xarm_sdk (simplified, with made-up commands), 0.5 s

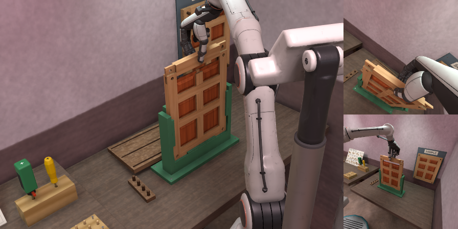R 526 -427 471, -10 4 -99, 97 -21 -10, 18, tips 23 48 178, 31 87 177, 6 86 174, -14 57 94, -31 55 85. Base. Camera -205 745 1133, 49 -67 -55, -83 -56 -5
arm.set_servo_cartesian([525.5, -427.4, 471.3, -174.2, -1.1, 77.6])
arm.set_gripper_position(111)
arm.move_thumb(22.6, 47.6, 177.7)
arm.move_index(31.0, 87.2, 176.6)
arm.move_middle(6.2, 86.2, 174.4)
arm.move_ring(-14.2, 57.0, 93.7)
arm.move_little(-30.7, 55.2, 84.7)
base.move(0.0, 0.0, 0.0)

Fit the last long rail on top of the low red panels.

arm.set_servo_cartesian([525.9, -427.4, 471.4, -173.9, -1.2, 77.6])
arm.set_gripper_position(145)
arm.move_thumb(22.4, 44.1, 178.2)
arm.move_index(30.8, 89.6, 176.9)
arm.move_middle(6.0, 88.5, 174.8)
arm.move_ring(-14.3, 57.0, 93.7)
arm.move_little(-30.3, 55.2, 84.8)
